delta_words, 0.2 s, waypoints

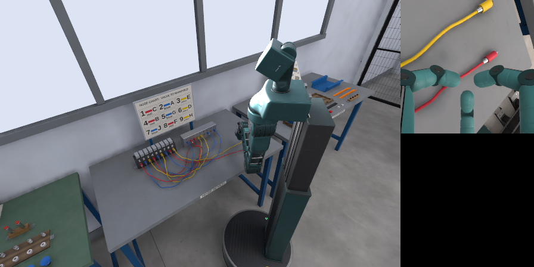R 284 973 1122, 47 83 30, 81 -27 -52, 21, tips 0 -19 136, 16 9 136, -16 9 136. Base. Camera 1030, -5 62 79, 100 8 0

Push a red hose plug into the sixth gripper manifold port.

R right 30 down 14 away 1 cw 6 open 1t500500500i500500500m500500500 B500500500
